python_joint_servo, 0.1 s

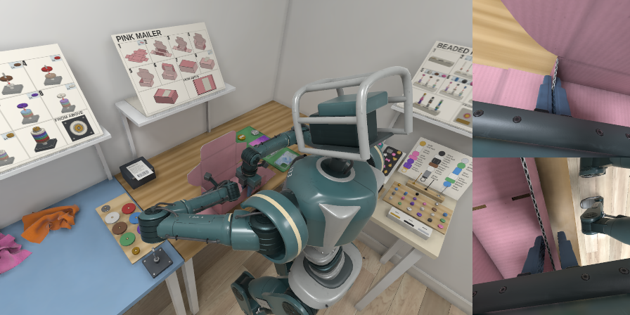R joints 72 20 -88 110 73 -91 -4, 352 -13 844, -1 1 -100, -100 -6 1, 22. L joints 75 42 -107 128 18 -84 -77, 448 143 855, 73 5 -68, 7 -100 0, 2. Torso joints 366. Base. Camera -138 529 1663, 55 -52 -65, -65 -76 5
right.servo_j([1.249, 0.346, -1.532, 1.922, 1.274, -1.597, -0.071])
right.gripper.move(0.022)
left.servo_j([1.317, 0.735, -1.861, 2.242, 0.309, -1.475, -1.343])
left.gripper.move(0.002)
torso.move(0.366)
base.move(0.000, 0.000, 0.000)

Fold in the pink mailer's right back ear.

right.servo_j([1.260, 0.428, -1.515, 1.970, 1.299, -1.604, -0.109])
right.gripper.move(0.028)
left.servo_j([1.308, 0.732, -1.867, 2.239, 0.299, -1.465, -1.336])
left.gripper.move(0.000)
